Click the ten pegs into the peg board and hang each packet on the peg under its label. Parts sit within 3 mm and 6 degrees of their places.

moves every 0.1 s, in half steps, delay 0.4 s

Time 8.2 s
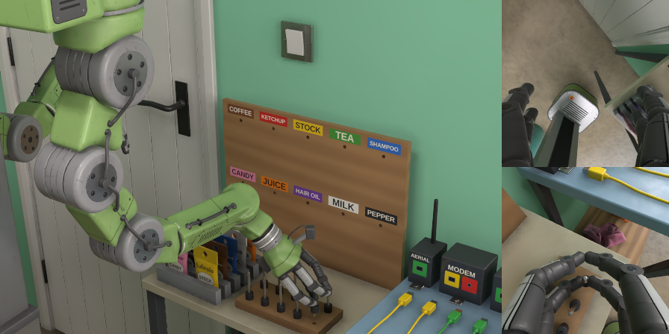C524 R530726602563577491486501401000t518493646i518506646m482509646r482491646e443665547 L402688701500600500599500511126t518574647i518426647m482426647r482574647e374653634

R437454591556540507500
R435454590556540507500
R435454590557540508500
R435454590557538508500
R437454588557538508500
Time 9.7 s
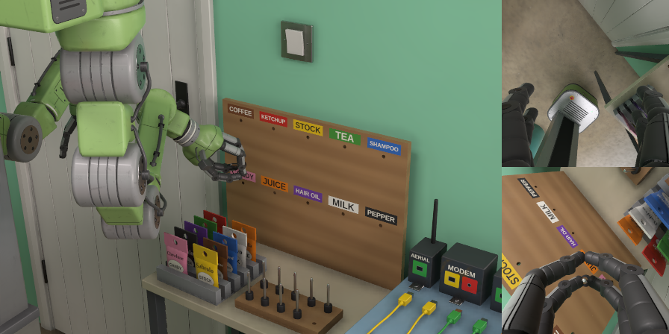C524 R487685665565567535426567510000t518493646i518506646m482509646r482491646e443663568 L401688701500600500599500511126t518574647i518426647m482426647r482574647e374653634

R513490539511506502500
R514496515
hold
hold
hold
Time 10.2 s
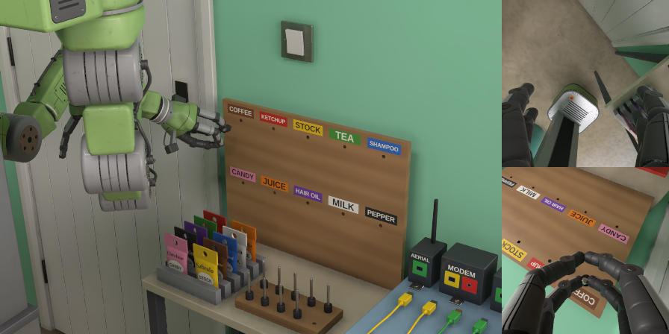C524 R477676687573555540432552552000t518493646i518506646m482509646r482491646e439658586 L401688701500600500599500511126t518574647i518426647m482426647r482574647e374653634

hold
hold
R510498507
R516498515
R516498515
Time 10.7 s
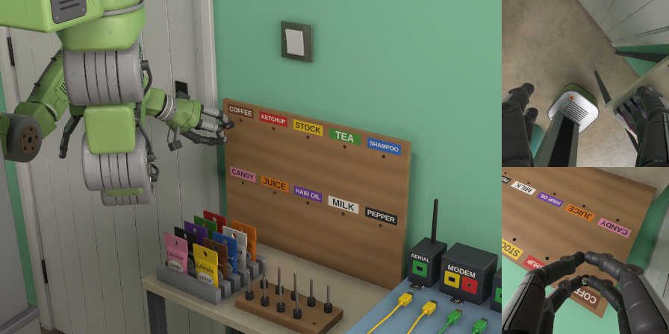C524 R479676689573555541432550553000t518493646i518506646m482509646r482491646e439657588 L401688701500600500599500511126t518574647i518426647m482426647r482574647e374653634

R510498509499500501500t500501500i500497499
R506498505
R506498505t500502499
R506498505i500496499
R509498508t500502499
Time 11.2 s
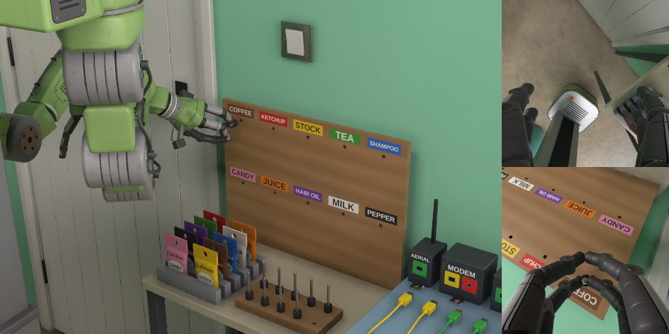C524 R481676692573555541432550553000t518493646i518506646m482509646r482491646e440656591 L401688701500600500599500511126t518574647i518426647m482426647r482574647e374653634

R510498509
R512500511
R514500515
R518500519
R521498524
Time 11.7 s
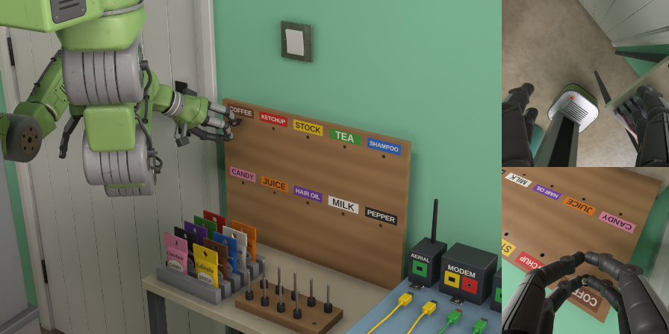C524 R483676694573556540432550553000t518493646i518506646m482509646r482491646e441655593 L401688701500600500599500511126t518574647i518426647m482426647r482574647e374653634

R526498528
R523496526
hold
R515494516
R509496508
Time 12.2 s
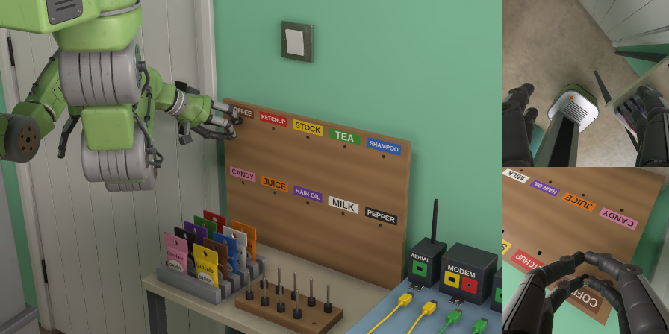C524 R485676696573556540432550553000t518493646i518506646m482508645r482490645e441653596 L401688700500600500599500511126t518574647i518426647m482426647r482574647e374653634

R503498500r500505500
R498498493
R497498492
hold
hold
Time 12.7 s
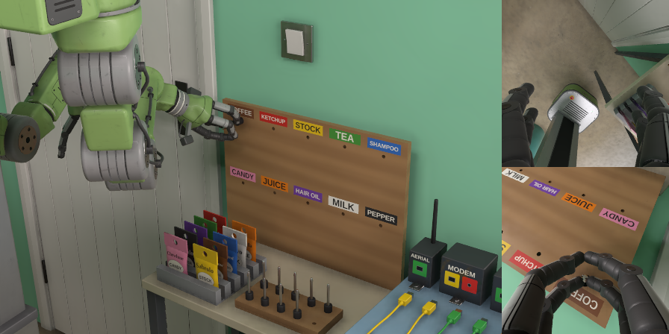C524 R485676696572556540432550553000t518493646i518506646m482508645r482490645e441654595 L401688700500600500599500511126t518574647i518426647m482426647r482574647e374653634

Rm500496499
hold
hold
R485500478t500501499i500498498m500497498r500504498
R471502455t500497500i500503500m500501500r500500499
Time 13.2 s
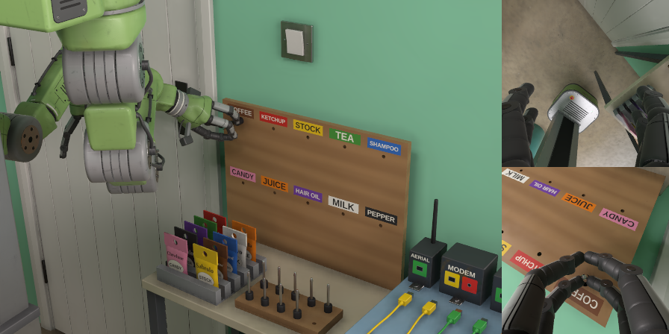C524 R484676696572556541432550553000t518493646i518506646m482509646r482491646e441654594 L401688701500600500599500511126t518574647i518426647m482426647r482574647e374653634

R465510425493494499500t500493501i500508501m500506501r500496500
R475516405483488498500t500493501i500509501m500507501r500495500
R515530400464476498500m500506500r500495500
R556544405447466496500m500503500
R582554409439462496500t500499500
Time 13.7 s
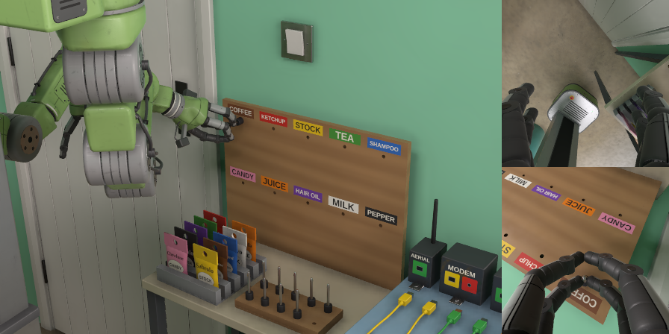C524 R481676690572556541431550552000t518491646i518507646m482509646r482490646e440658587 L401688701500600500599500511126t518574647i518426647m482426647r482574647e374653634

R585554412437460495500
R582554412437460495500
R579552412437460495500
R578552411440460495500
R576554413440460495500
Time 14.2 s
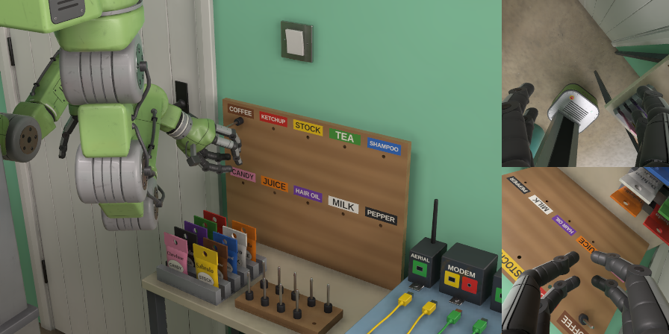C524 R487685669565567536425564517014t518485647i518515647m482516647r482485646e444663572 L401688701500600500599500511126t518574647i518426647m482426647r482574647e374653634

R578554411437460495500
R578554414437460495500
R579554415437458495500e514494494
R578556414439458496500e514492496 Le501500501
R575554414440460495500
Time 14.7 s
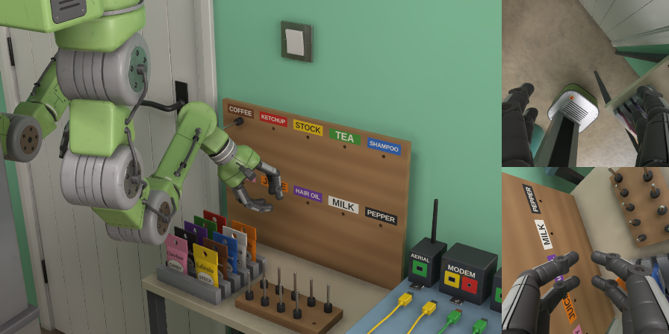C524 R508700646558579518433559456014t518485647i518515647m482516647r482484646e448664562 L401688701500600500599500511126t518574647i518426647m482426647r482574647e374653634

R572554417443462494500
R559542432452468494500
R544530451464476495500
R523516475481486497500
R508504488493494499500
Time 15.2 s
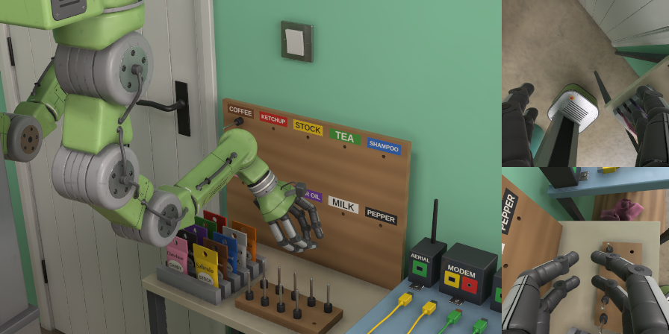C524 R529716622559580493462520410014t518485647i518515647m482516647r482484646e452663560 L402688701500600500599500511126t518574647i518426647m482426647r482574647e374653634

hold
hold
hold
hold
R500520500
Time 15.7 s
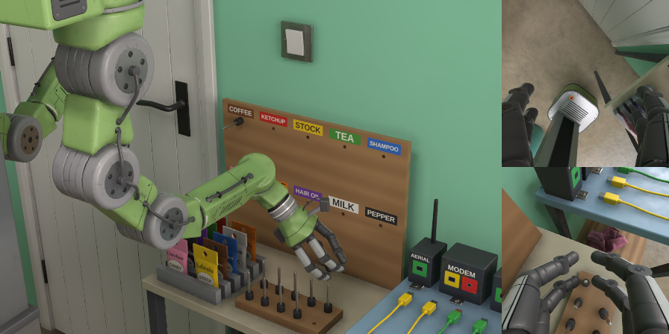C524 R538721613562577485476500403014t518485647i518515647m482516647r482484646e453663560 L402688701500600500599500511126t518574647i518426647m482426647r482574647e374653634

R500540500
R500558500
R500562500
R500560500
R500548500
R499528499
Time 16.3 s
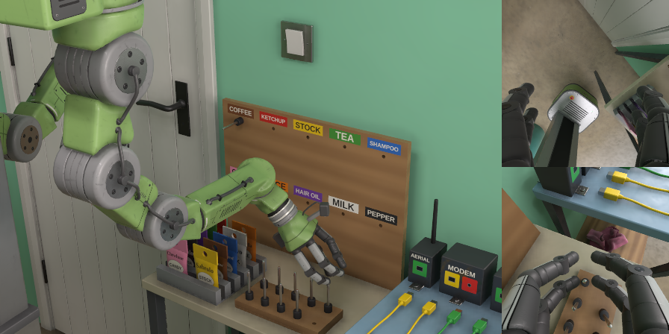C524 R538725613562577485476500403014t518485647i518515647m482516647r482484646e454664561 L401688701500600500599500511126t518574647i518426647m482426647r482574647e374653634

hold
hold
R499498499
Rt500503500i500497500m500497500r500502500
Rt500505500i500495500m500495500r500504500
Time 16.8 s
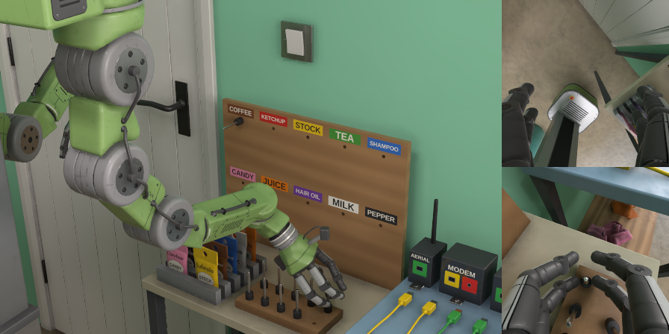C524 R538739613562577485476500403014t518485647i518515647m482516647r482484646e456666563 L402688701500600500599500511126t518574647i518426647m482426647r482574647e374653634

Rt500505500i500495500m500495500r500504500
Rt500505500i500495500m500495500r500504500
Rt500505500i500495500m500495500r500505500
Rt500505500i500495500m500495500
Rt500504500i500495500m500494500r500505500
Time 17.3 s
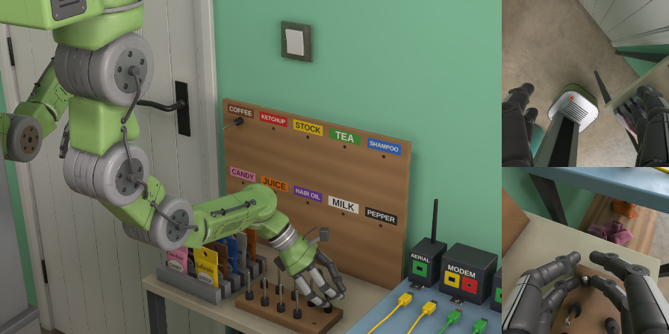C524 R538739613562577485476500403007t518489647i518512647m482512647r482487646e456666563 L402688701500600500599500511126t518574647i518426647m482426647r482574647e374653634

Rt500503499i500495498m500495498r500505498
Rt500507496i500489494m500488494r500511495
Rt500502498i500496497m500495497r500505497
R500496500
R499478499r500504498
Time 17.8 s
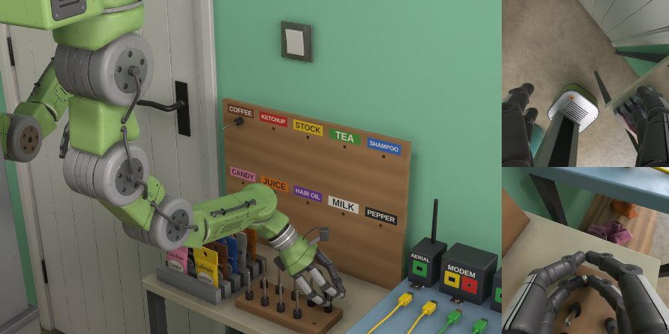C524 R538739613562577485476500403000t518494647i518507647m482509648r482490647e456666563 L401688701500600500599500511126t518574647i518426647m482426647r482574647e374653634

R499456499
R499422499501502499500
R494400503504504498500
R483392522520514502500
R468400541537526504500
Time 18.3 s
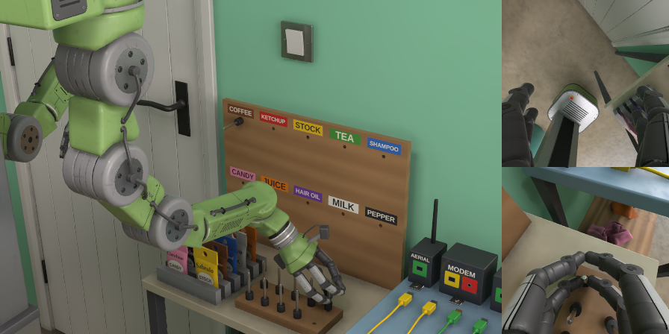C524 R538736613562577485476500403000t518494646i518507646m482508647r482490646e455665563 L402688701500600500599500511126t518574647i518426647m482426647r482574647e374653634

R456418557550536505500
R448438564558540504500
R447448565560540505500
R445450567561540504500
R447448568561540504500
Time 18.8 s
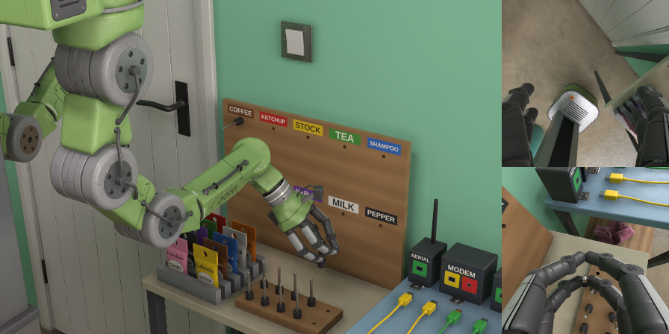C524 R532711621560580493461521410000t518494646i518507646m482508647r482490646e452662560 L401688701500600500599500511126t518574647i518426647m482426647r482574647e374653634

R447452565560540505500
R445450567560540505500
R445452567561540504500
R445450567561540504500
R447452565563540505500
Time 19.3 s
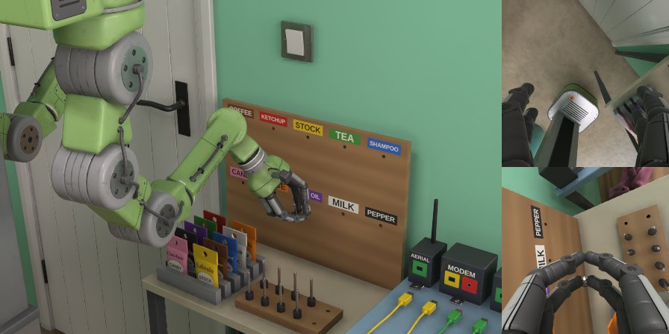C524 R518698639558580516434558451000t518494646i518507646m482508647r482490646e450662560 L401688701500600500599500511126t518574647i518426647m482426647r482574647e374653634

R447450565563540505500
R445452567560540505500
R451450572560540505500
R460456574555536504500
R486468566538524502500
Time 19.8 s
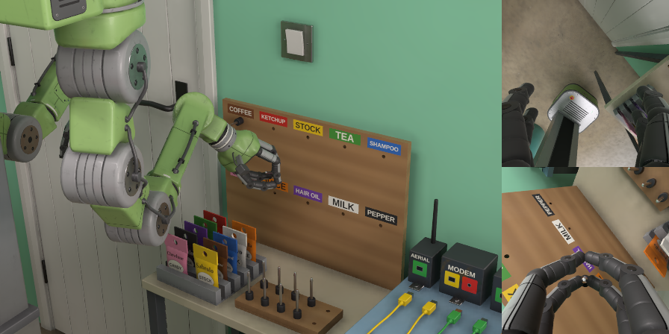C524 R505686657565568534425565511000t518494646i518507646m482508647r482490646e447664563 L401688701500600500599500511126t518574647i518426647m482426647r482574647e374653634

R510482552520512502500
R517492529
hold
hold
hold
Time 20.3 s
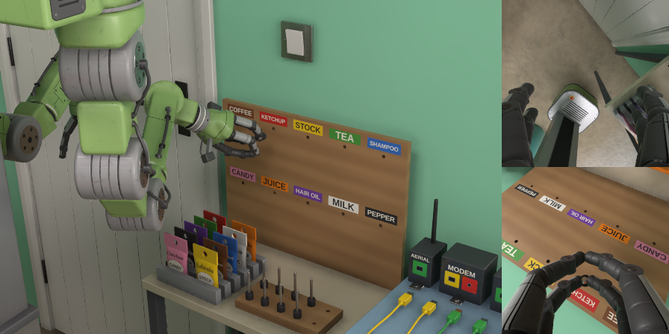C524 R498676674573556540432551553000t518494646i518507646m482508647r482490646e446662575 L401688701500600500599500511126t518574647i518426647m482426647r482574647e374653634

hold
R499500499
hold
R501500501
R505498507
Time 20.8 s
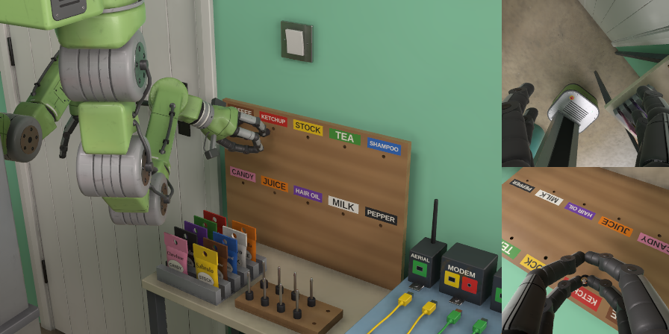C524 R499676676572556540432550553000t518494646i518507646m482508647r482490646e446662576 L401688701500600500599500511126t518574647i518426647m482426647r482574647e374653634

R508498510
R509498511
R509498508
R509500508
R509498508
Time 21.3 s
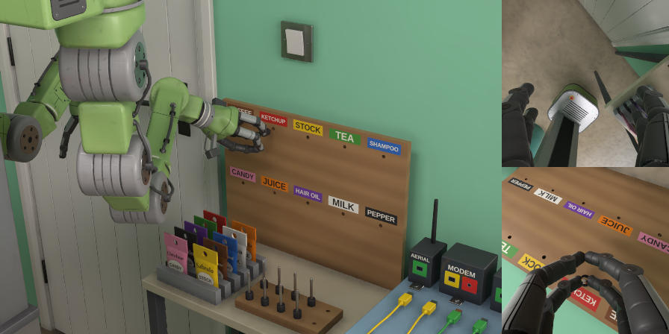C524 R500676677572556540432550553000t518494646i518507646m482508647r482490646e446661578 L401688701500600500599500511126t518574647i518426647m482426647r482574647e374653634

R511498512
R512498514
R515498516m500495498
R518496522
R524496530
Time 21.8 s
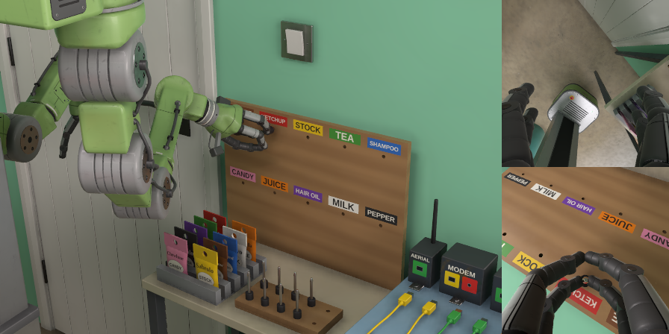C524 R502676680573556540432550553000t518494646i518507646m482508647r482490646e447660581 L401688701500600500599500511126t518574647i518426647m482426647r482574647e374653634

R523494529
hold
R518492522
R512494514
R506496505
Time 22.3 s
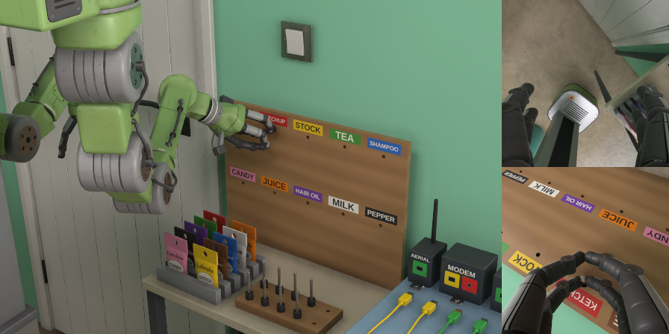C524 R504676681572556540432550553000t518494646i518507646m482508645r482489645e448659583 L401687700500600500599499511126t518574647i518426647m482426647r482574647e374653634

R500496497
R497498494501500499500
R497498494
hold
hold
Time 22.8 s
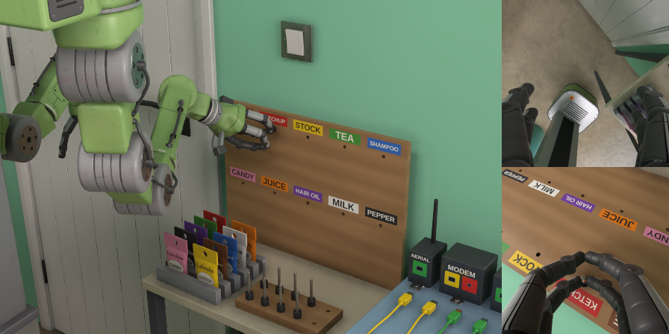C524 R503676681572556540432550553000t518494646i518507646m482508646r482489646e448660582 L401688701500600500599500511126t518574647i518426647m482426647r482574647e374653635

hold
hold
R498498496
hold
hold
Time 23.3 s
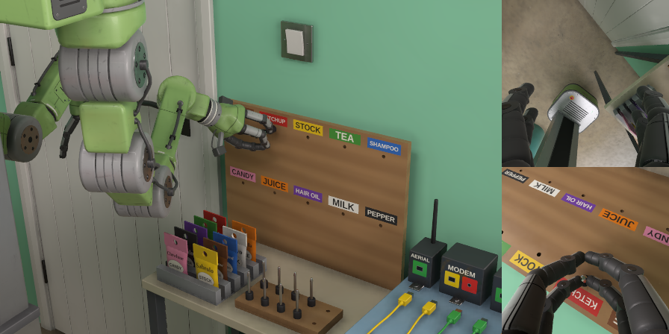C524 R503676681573555541432550553000t518494646i518507646m482508646r482489646e448660581 L401688701500600500599500511126t518574647i518426647m482426647r482574647e374653634

hold
R486500479t500501499i500498499m500497498r500504498
R472500459t500497500i500503500m500501499r500501499
R457504431496496499500t500492500i500508500m500506500r500497500
R457508416489492498500t500492501i500508501m500508501r500496500
R480526415470480497500r500495500
R513540423456470495500r500497500
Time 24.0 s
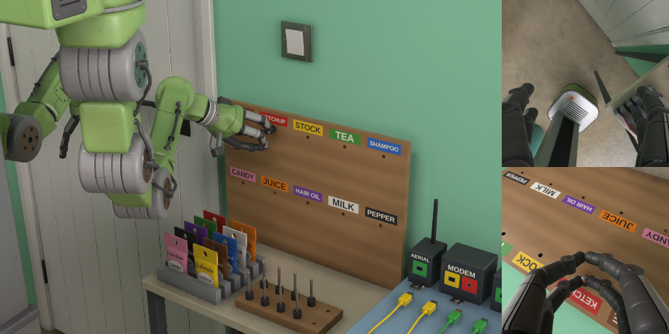C524 R501676677573555541432550553000t518493646i518507646m482508646r482489647e446662577 L401688701500600500599500511126t518574647i518426647m482426647r482574647e374653634

R532548429446464494500t500499500
R535550432444462493500i500501500
R532548435444460493500
R531548433444460493500
R530548430443462492500
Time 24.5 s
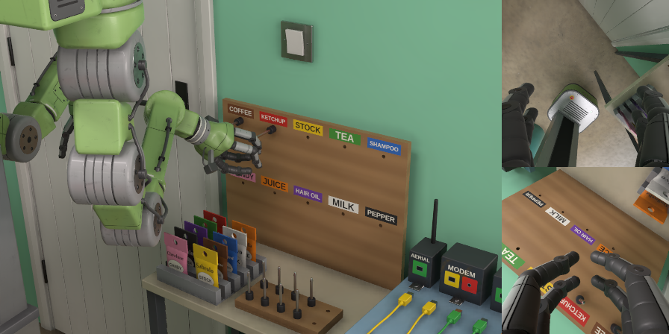C524 R498684658567564538426563523014t518485647i518515647m482515647r482484646e445665561 L401688701500600500599500511126t518574647i518426647m482426647r482574647e374653634

R530548430443462492500
R531548433444460493500
R531550433444460493500
R531550433444462493500
R531550433444462493500
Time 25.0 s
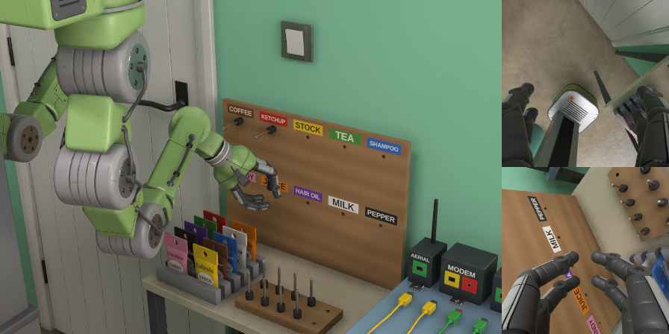C524 R505696642561575527431566470015t518485647i518515647m482516647r482484646e445665554 L401688701500600500599500511126t518574647i518426647m482426647r482574647e374653634

R529548432444462493500
R528548433444460493500
R529548435444462493500
R527548438447464493500
R523538448457470494500
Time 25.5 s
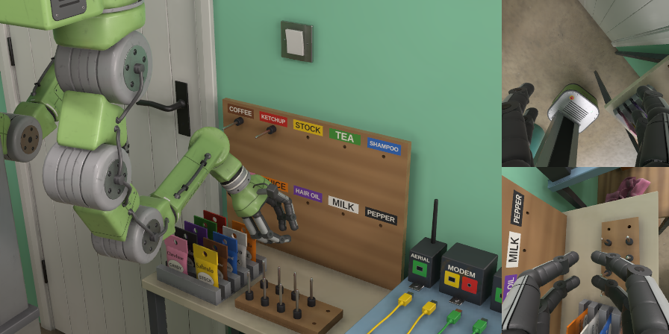C524 R514710623559581507457538418015t518485647i518515647m482516647r482484646e444664549 L402688701500600500599500511126t518574647i518426647m482426647r482574647e374653634

R515528462470478494500
R507514480484488497500
R501504490
R500498497
hold
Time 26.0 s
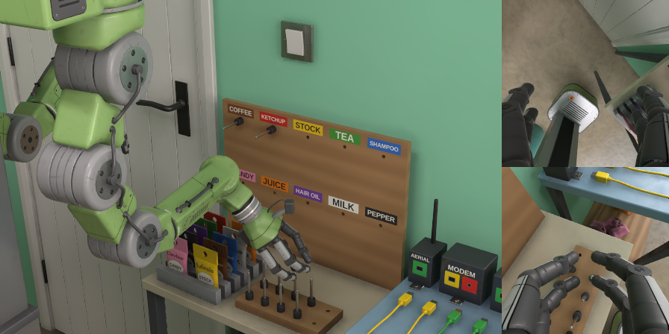C524 R520721609563577492484503401015t518485647i518515647m482516647r482484646e443665547 L402688701500600500599500511126t518574647i518426647m482426647r482574647e374653634

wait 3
R499500501
hold
R500498500
hold
hold
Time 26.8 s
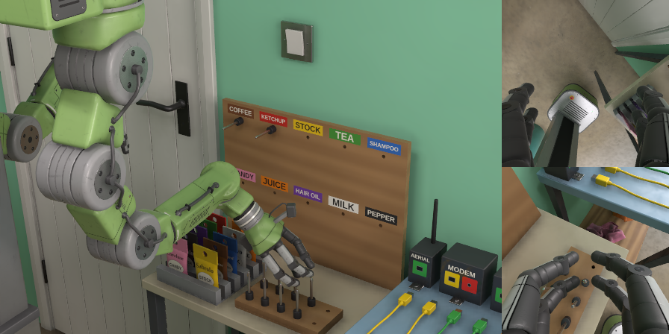C524 R521722608564576491486500401015t518485647i518515647m482516647r482484646e443665547 L402688701500600500599500511126t518574647i518426647m482426647r482574647e374653634

R500520497
R500542497
R501558499
R500562500
R500560497
R500548497
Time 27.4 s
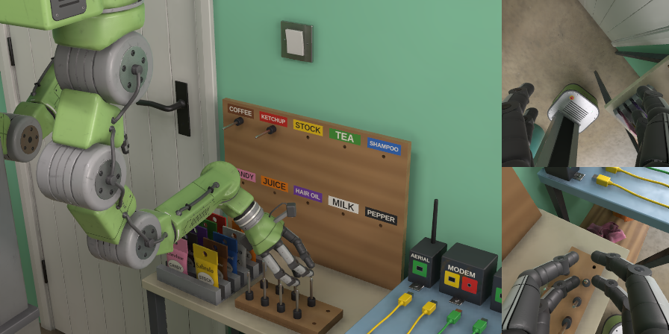C524 R521724608564576491486500401015t518485647i518515647m482516647r482484646e444666547 L401688701500600500599500511126t518574647i518426647m482426647r482574647e374653634

R501526499
R499510499
R499500499
hold
Rt500503500i500497500m500496500r500502500
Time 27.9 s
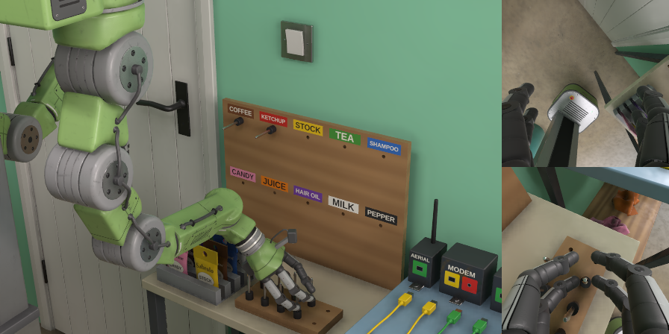C524 R521738608564576491486500401015t518485647i518515647m482516647r482484646e445668550 L402688701500600500599500511126t518574647i518426647m482426647r482574647e374653634

Rt500506500i500494500m500494500r500505500
hold
Rt500506500i500494500m500494500r500505500
Rt500506500i500494500m500494500r500505500
Rt500505500i500494500m500494500r500505500
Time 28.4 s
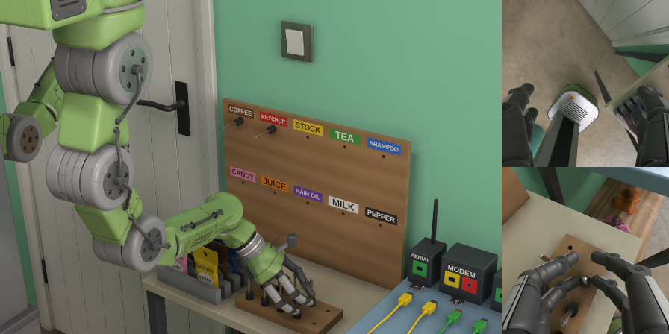C524 R521739608564576491486500401012t518486647i518514647m482514647r482485646e445668550 L401688701500600500599500511126t518574647i518426647m482426647r482574647e374653634

Rt500502499i500497498m500496498r500503499
Rt500505497i500491495m500490495r500509496
Rt500502498i500496497m500494496r500505497
hold
R499496499
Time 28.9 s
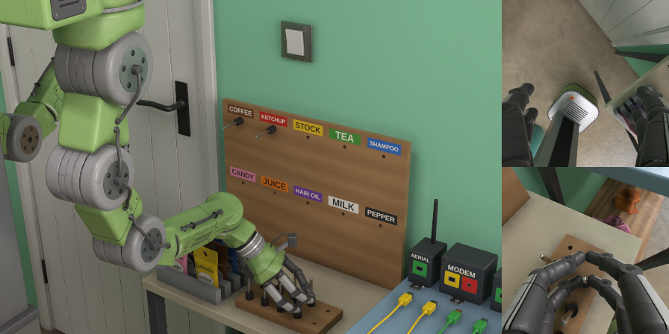C524 R521739608564576491486500401000t518494647i518507648m482508648r482490647e445668550 L401688701500600500599500511126t518574647i518426647m482426647r482574647e374653634

R499480499m500495498
R500456500
R499426504507504501500
R498406511514510502500
R494410527531524504500
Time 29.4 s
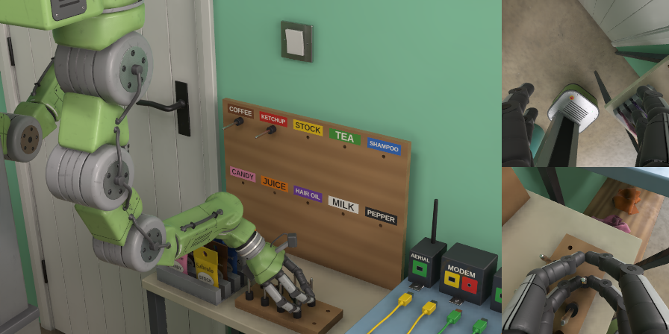C524 R521738608564576491486500401000t518494646i518507646m482508647r482490646e445668549 L402688701500600500599500511126t518574647i518426647m482426647r482574647e374653634

R494428543546534506500
R493440550556540507500
R493442553558542507500
R491444551558542507500
R490444550557540508500
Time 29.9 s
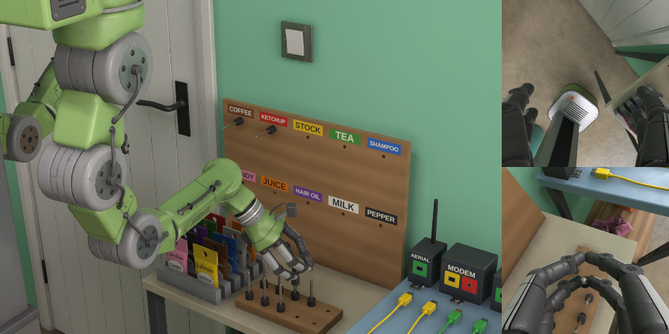C524 R520718614561579498472519406000t518494646i518507646m482508647r482490646e444665548 L401688701500600500599500511126t518574647i518426647m482426647r482574647e374653634

R491444549558540507500
R491444549558540507500
R491444551558540507500
R491442551558540507500
R490444550557542508500
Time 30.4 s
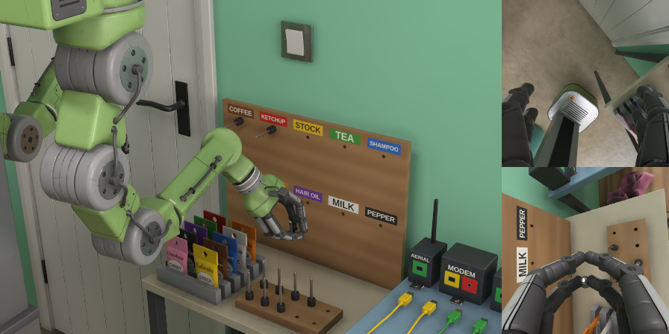C524 R518704628559579517441557443000t518494646i518507646m482508647r482490646e445665550 L402688701500600500599500511126t518574647i518426647m482426647r482574647e374653634

R490446550557542508500
R490444553558540507500
R490446553557540506500
R494446557557540506500
R500450559553536507500
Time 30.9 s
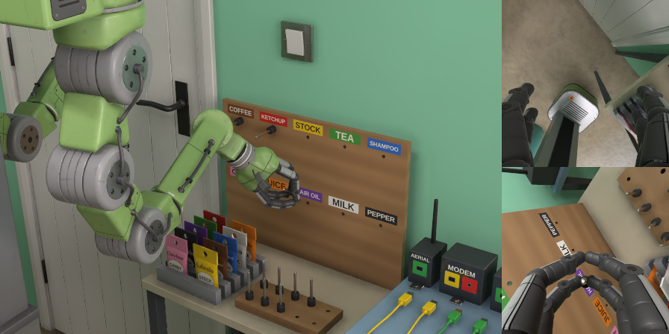C524 R516689642563570533426567501000t518494646i518507646m482508647r482490646e446666553 L402688701500600500599500511126t518574647i518426647m482426647r482574647e374653634

R514464556537524504500
R522480547519512503500
R518492527
hold
R500498497
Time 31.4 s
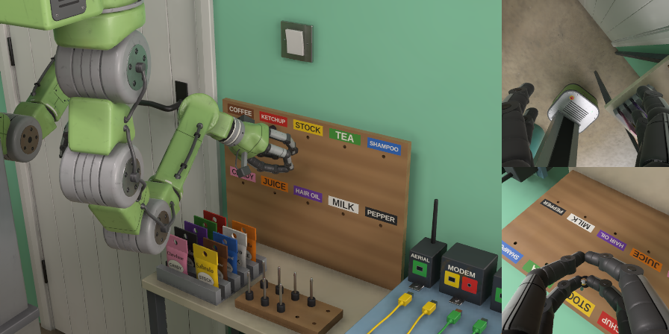C524 R516677657572556540431552551000t518494646i518507646m482508647r482490646e448666562 L401688701500600500599500511126t518574647i518426647m482426647r482574647e374653634

R498496496501500499500
hold
hold
hold
R504500504
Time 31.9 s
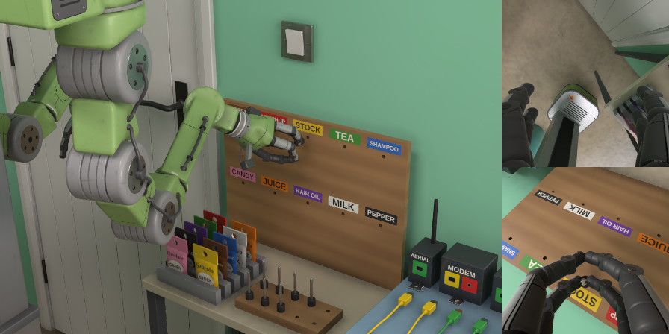C524 R519676661572556541431550553000t518494646i518507646m482508647r482490646e450665566 L401688701500600500599500511126t518574647i518426647m482426647r482574647e374653634

R509502508
R509500511
R508500510
R508498510
R509498508
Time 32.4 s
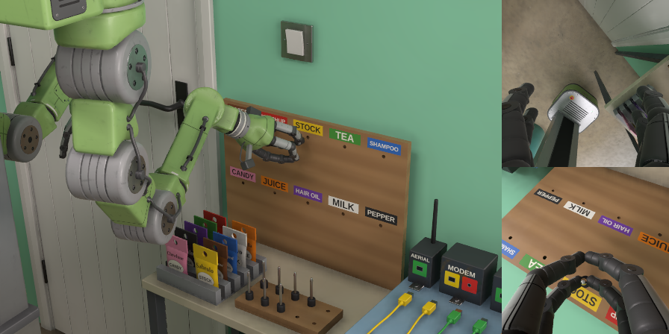C524 R519676662573555541432550553000t518494646i518507646m482508647r482490646e450665567 L401688701500600500599500511126t518574647i518426647m482426647r482574647e374653634

R508498510
R511498512
R514498518
R517498520
R521496527
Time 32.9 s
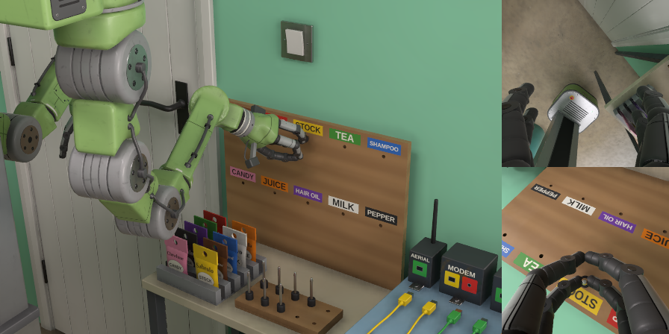C524 R521676665573556541432550553000t518494646i518507646m482508647r482490646e451664569 L401688701500600500599500511126t518574647i518426647m482426647r482574647e374653634

R524496530
R523492529
R521492527
R515494519
R508494510
